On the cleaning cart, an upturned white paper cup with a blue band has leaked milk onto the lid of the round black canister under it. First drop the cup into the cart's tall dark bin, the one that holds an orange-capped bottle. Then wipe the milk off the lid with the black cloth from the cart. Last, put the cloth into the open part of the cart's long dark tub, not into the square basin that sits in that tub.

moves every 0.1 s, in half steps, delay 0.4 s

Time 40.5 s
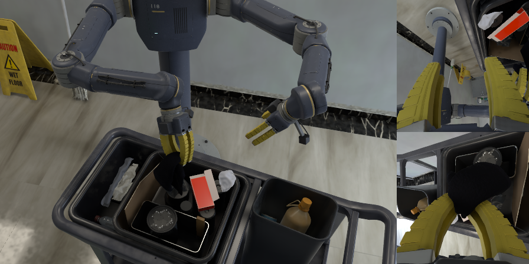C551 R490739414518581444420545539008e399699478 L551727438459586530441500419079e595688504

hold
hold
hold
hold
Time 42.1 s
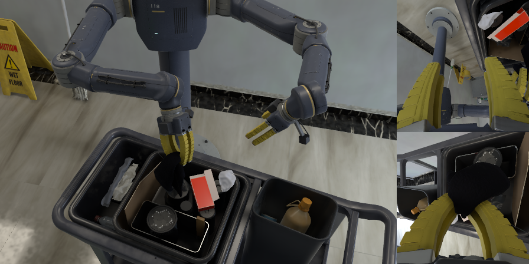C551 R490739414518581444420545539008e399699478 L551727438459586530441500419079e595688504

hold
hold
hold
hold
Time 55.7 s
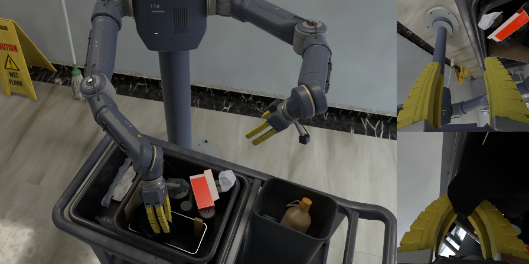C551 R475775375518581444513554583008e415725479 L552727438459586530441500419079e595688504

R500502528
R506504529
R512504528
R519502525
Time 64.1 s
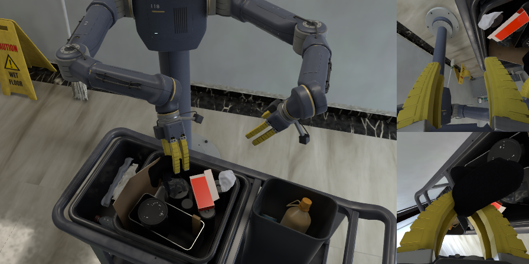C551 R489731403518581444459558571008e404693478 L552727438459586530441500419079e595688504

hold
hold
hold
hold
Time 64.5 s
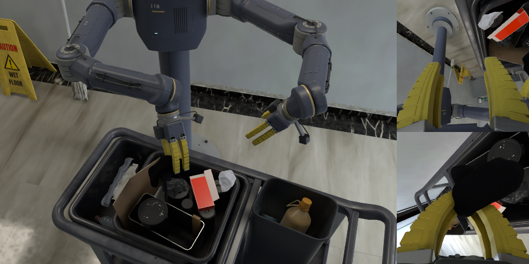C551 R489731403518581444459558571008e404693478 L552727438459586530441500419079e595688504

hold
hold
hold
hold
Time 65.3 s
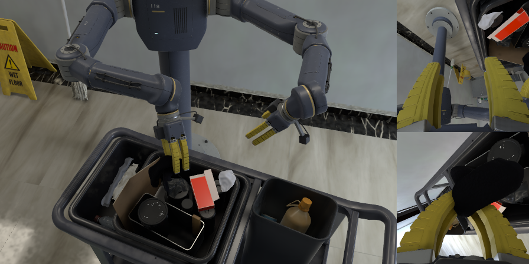C551 R489731403518581444459558571008e404693478 L552727438459586530441500419079e595688504

hold
hold
hold
hold
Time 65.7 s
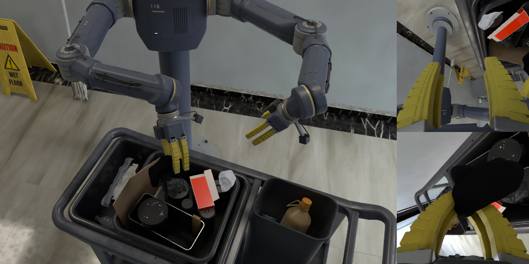C551 R489731403518581444459558571008e404693478 L552727438459586530441500419079e595688504

hold
hold
hold
hold
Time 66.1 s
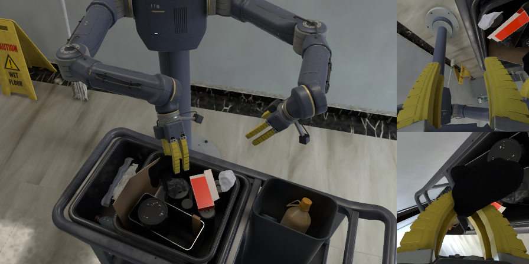C551 R489731403518581444459558571008e404693478 L552727438459586530441500419079e595688504

hold
R491510521503490506500
R484522544506482515500
R477530553508476519500
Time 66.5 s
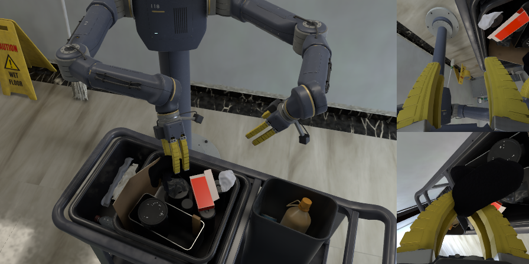C551 R489731403518581444459558571008e404693478 L552727438459586530441500419079e595688504

R477538549510474519500
R479550538511472522500
R479556521509472523500
R479556503507478521500
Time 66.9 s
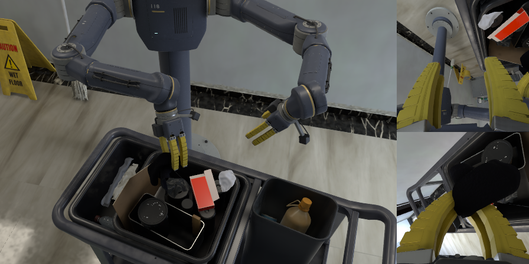C551 R486734409517583447450553568008e401692479 L551727438459586530441500419079e595688504

R476552487504484515500
R472542470503490508500
R467534459
R466530455
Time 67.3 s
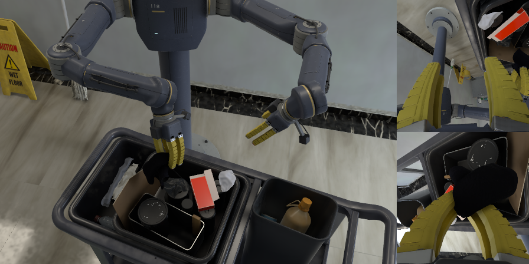C551 R482745415513589455430540559008e396692479 L552727438459586530441500419079e595688504

R468534455
R469534460
R471536464
R472538466e496536499
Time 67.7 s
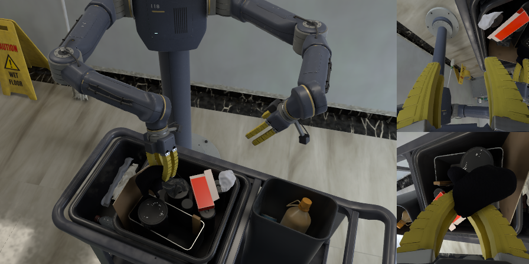C551 R475754408511590458425535556008e396696479 L552727438459586530441500419079e595688504

R472540466
R472542466
R474538468
R481534477
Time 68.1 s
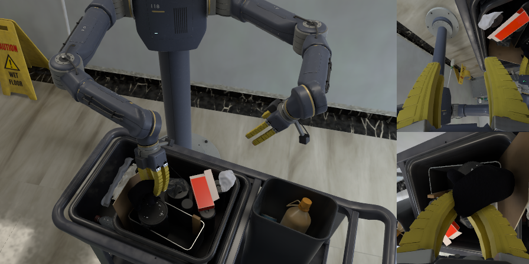C551 R469761400511590458425535556008e395702479 L552727438459586530441500419079e595688504

R490528487
R497522496
R498518498
R500512500
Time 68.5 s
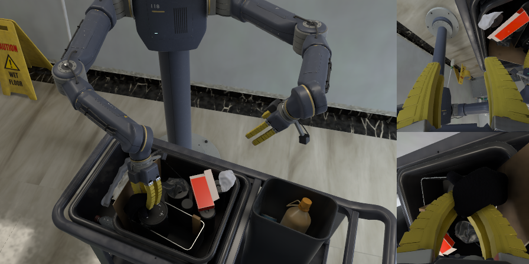C551 R463770393511590458425535556008e396709479 L552727438459586530441500419079e595688504

hold
R500500500
hold
R500500502
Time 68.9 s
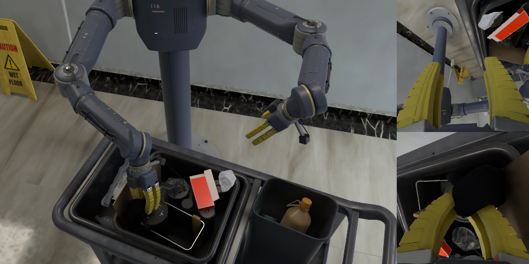C551 R462774392511590458425535556007e396712479 L552727438459586530441500419079e595688504

R499498508
R500496514498500500500
R504500513
R511506508
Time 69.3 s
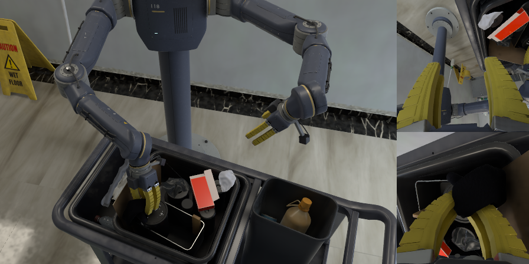C551 R462775392511590458425535556007e396713479 L552727438459586530441500419079e595688504

R516506502
R520502501
R521502497
R521502493
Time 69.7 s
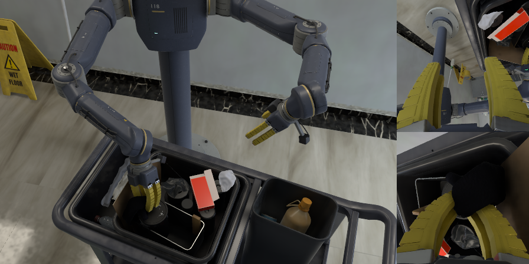C551 R463774394511590457425536556007e394712479 L551727439459586530441500419079e595688504

R518502486
R516500484
R513500481
R509502481
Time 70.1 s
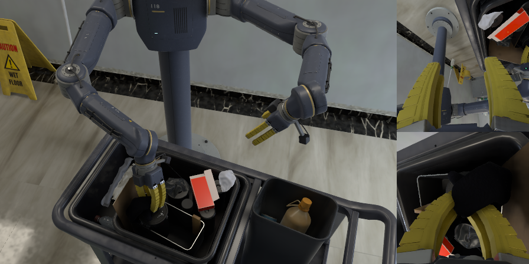C551 R467775394511590457425535556007e398713478 L552727439459586530441500419079e595688504

R509502481
R507500479
R505502476
R501502478
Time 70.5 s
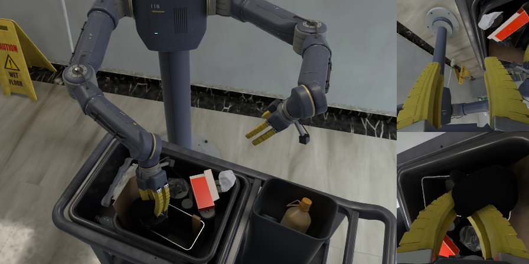C551 R470775390511590457425535556007e403713478 L552727439459586530441500419079e595688504

R495500479
R490500481
R486502482
R486502486
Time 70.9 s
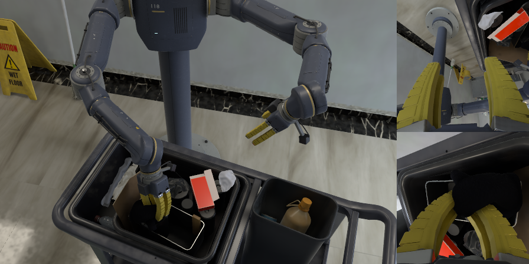C551 R471775386511590458425535556007e409714477 L552727439459586530441500419079e595688504

R489500490
hold
hold
hold
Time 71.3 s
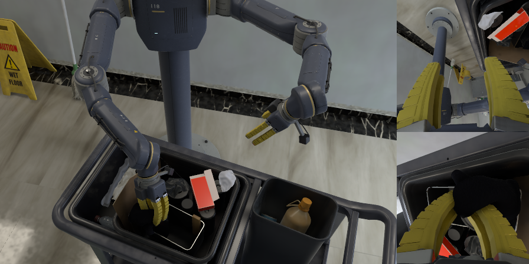C551 R469775382511590457425536556007e412714477 L552727439459586530441500419079e595688504

hold
R486496500
R472490500502500500500
R464492499
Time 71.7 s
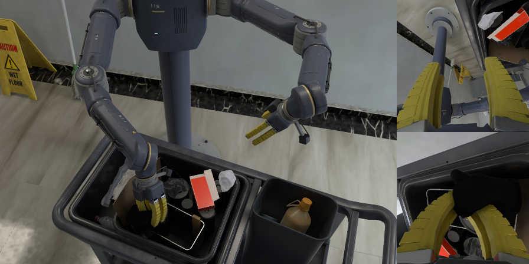C551 R468775381511590457425536556007e413714477 L552727438459586530441500419079e595688504

R468500498
R480508497
R495510495
R510508489
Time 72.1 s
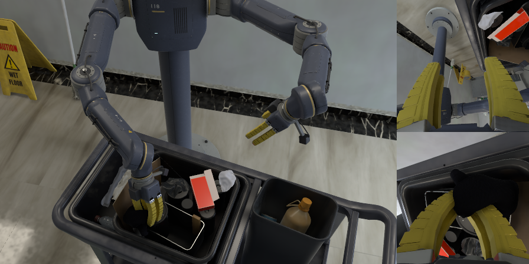C551 R464773381511590458425535556007e410713477 L551727438459586530441500419079e595688504

R516504486
R522502489
R525502493
R525502497
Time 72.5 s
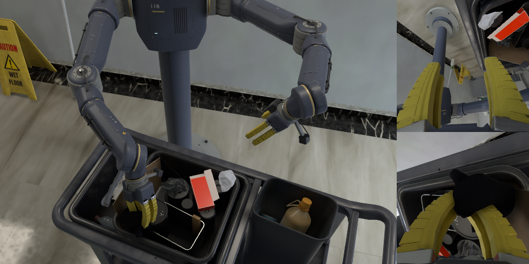C551 R461775380511590458425535557007e407714478 L552727439459586530441500419079e595688504

R524502499
R526502501
R528502504
R524502505
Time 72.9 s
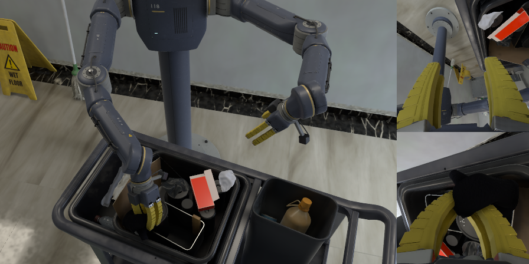C551 R465775379511590458425535556007e415714477 L551727439459586530441500419079e595688504

R523502509
R522502513
R516502516
R506502517
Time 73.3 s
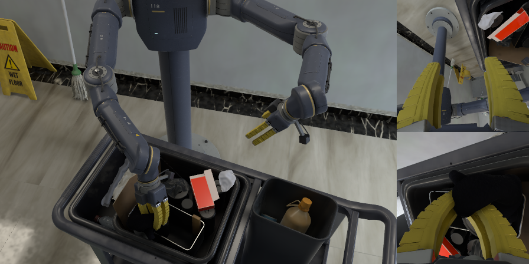C551 R470775379511590458425535556007e420714478 L552727439459586530441500419079e595688504

R498500516
R491494509
R488482500
R490462497
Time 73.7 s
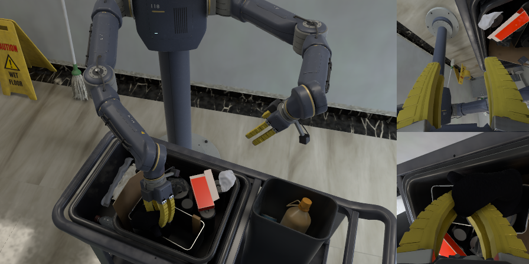C551 R474775382510590458425535556007e420714478 L552727439459586530441500419079e595688504

R498444500
R501434506
R502428512e484462500
R506416517
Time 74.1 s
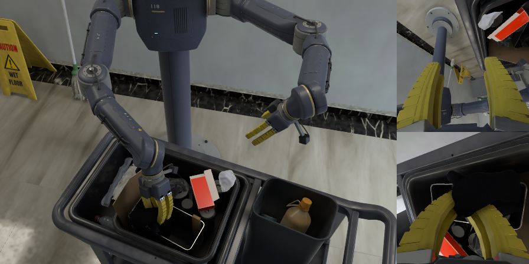C551 R472772383511590458425535556007e415713477 L551727438459586530441500419079e595688504

R509404523
R510398528
R508400527
R508404527
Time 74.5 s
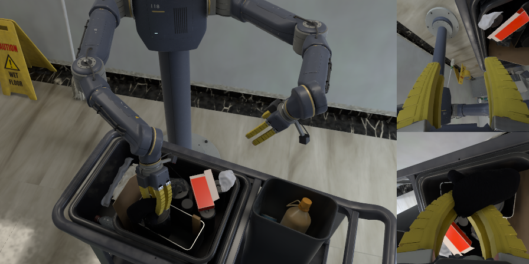C551 R473758385511590458425535556007e413705477 L552727438459586530441500419079e595688504

R509410525
R508428519
R504452513
R503476506
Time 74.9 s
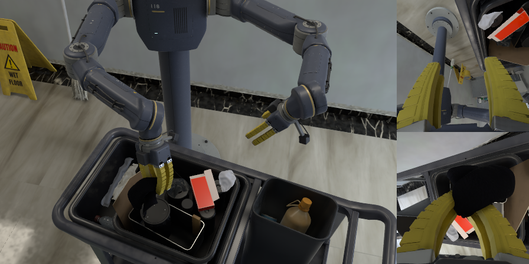C551 R474736390511590458425535556007e410691478 L552727438459586530441500419079e595688504

hold
hold
hold
hold
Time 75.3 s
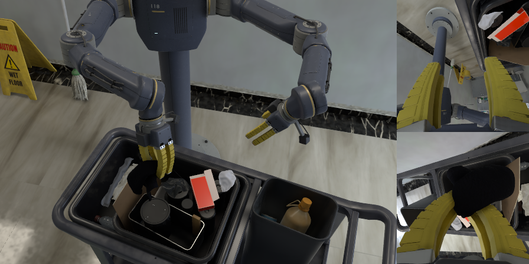C551 R476722394511590458425535556007e410681480 L552727438459586530441500419079e595688504

hold
hold
hold
hold
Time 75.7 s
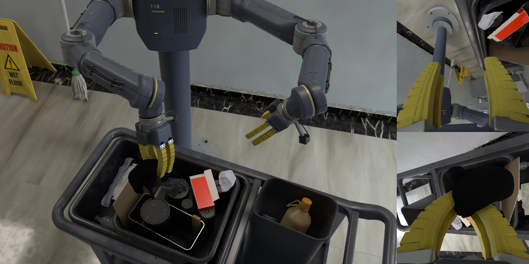C551 R476722394511590458425535556007e410681480 L552727438459586530441500419079e595688504

hold
hold
hold
hold
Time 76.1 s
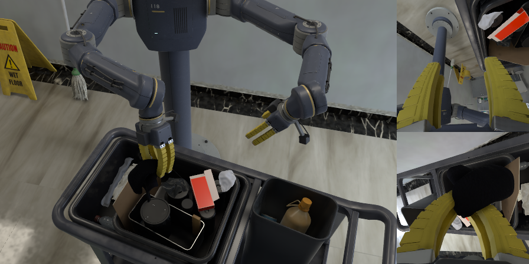C551 R476722394511590458425535556007e410681480 L552727438459586530441500419079e595688504

hold
hold
hold
hold
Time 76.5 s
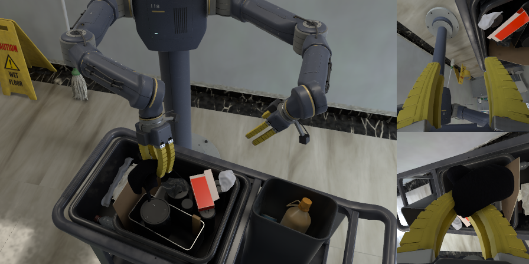C551 R476722394511590458425535556007e410681480 L552727438459586530441500419079e595688504

hold
hold
hold
hold
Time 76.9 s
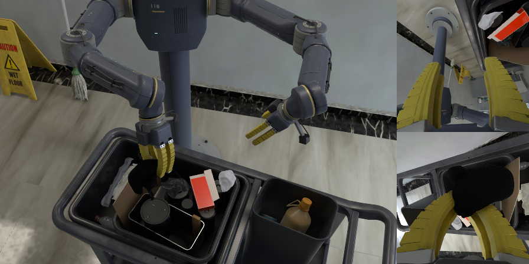C551 R476722394511590458425535556007e410681480 L552727438459586530441500419079e595688504

hold
hold
hold
hold
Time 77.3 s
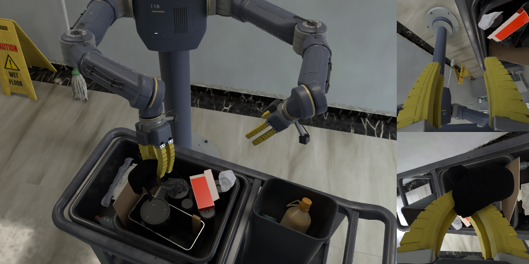C551 R476722394511590458425535556007e410681480 L552727438459586530441500419079e595688504

hold
R481490520504496501500
R459482539510492503500
R438472556514490504500
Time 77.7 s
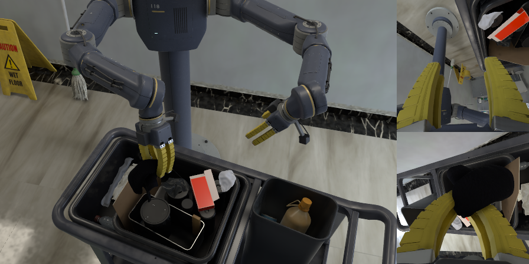C551 R476722394511590458425535556007e410681480 L552727438459586530441500419079e595688504

R429472567518490504500
R420476574521488507500e418474521
R417484578521488507500
R417494576521488509500
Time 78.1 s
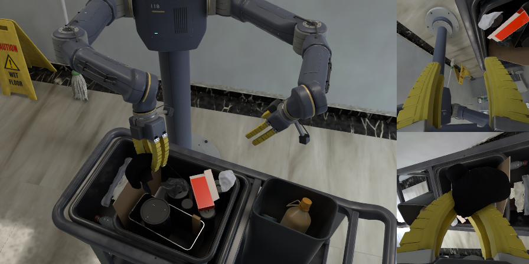C551 R470720400511592462423532555007e404678481 L551727439459586530441500419079e595688504

R415504575521486509500
R416516573521486509500
R418530572521486509500
R429552563519488509500
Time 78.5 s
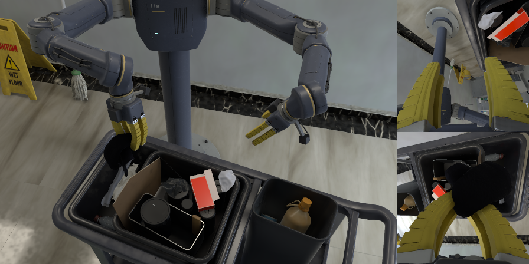C551 R454715415510596474418522553007e386673486 L552727438459586530441500419079e595688504

R443574551517490508500
R464596531513492508500
R484606516509494505500
R495610507506494503500
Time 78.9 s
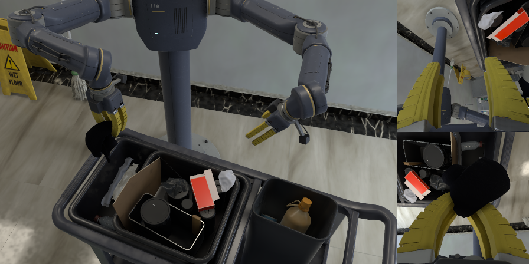C551 R436720431506599488412511547007e370671492 L551727438459586530441500419079e595688504

R499608504504496503500
R499608504504496503500e500568488
R501604504504496503500
R500596502
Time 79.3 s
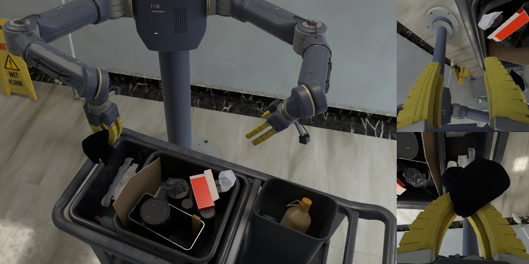C551 R430740437502600497410503543007e362680493 L552727438459586530441500419079e595688504

R500586500
R500584502
R500580500
R500566500
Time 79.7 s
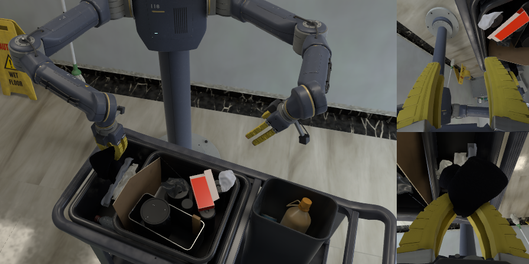C551 R430763437500600500409500541007e362694490 L551727438459586530441500419079e595688504

R500550500500500500540
R500528500500500500540
R500510500500498500540
R500498500498498500540
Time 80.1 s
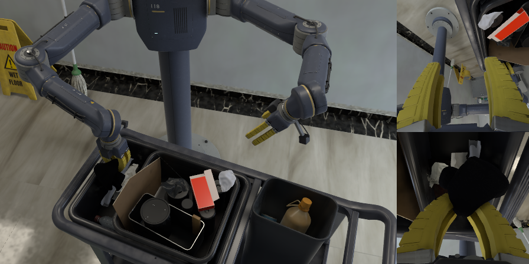C551 R430781437500600500409500541007e363704489 L552727438459586530441500419079e595688504

R500498500498500500536
hold
hold
hold
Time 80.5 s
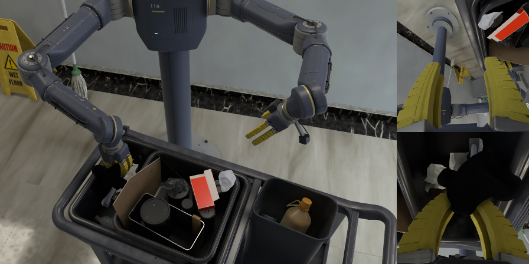C551 R430786437500600500409500540030e363709489 L552727438459586530441500419079e595688504

hold
hold
hold
hold
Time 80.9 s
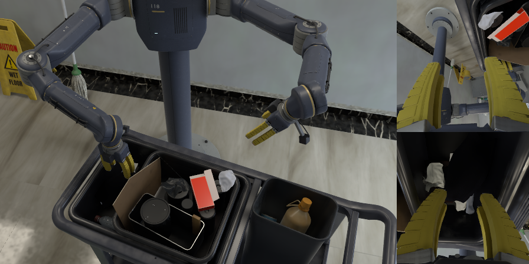C551 R430786437500600499409500541061e363709489 L552727438459586530441500419079e595688504

hold
R500472502502500500500
R500442502
R498424500
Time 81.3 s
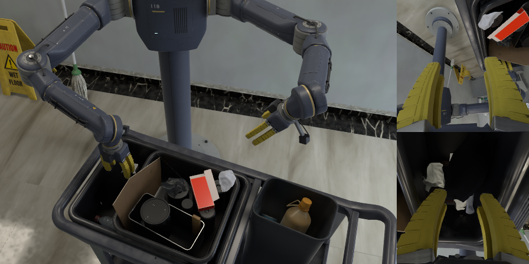C551 R430786437500600499409500541061e363709489 L552727438459586530441500419079e595688504

R497424494
R491430475
R486442456
R480462439
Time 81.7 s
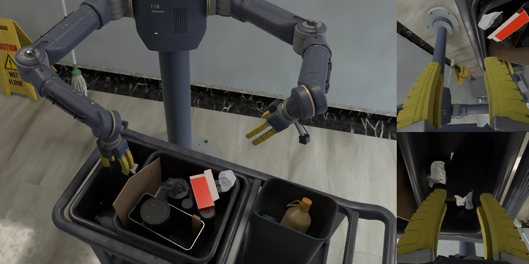C551 R430778438500600500409500541061e363705489 L552727439459586530441500419079e595688504

R477478432
R480488439
R484492451
R491496475
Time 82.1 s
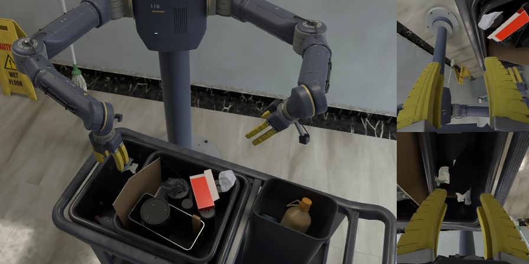C551 R427764431500600500409500541061e364696489 L552727438459586530441500419079e595688504

hold
hold
hold
R515510490500496500500
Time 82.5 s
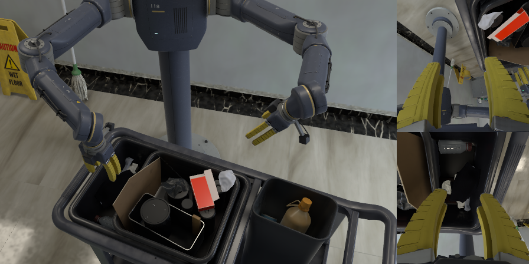C551 R424761419500600501409500541061e370694487 L552727438459586530441500419079e595688504

R531520482500494500500
R539526481500494500500
R530522484498494500500
R517512490
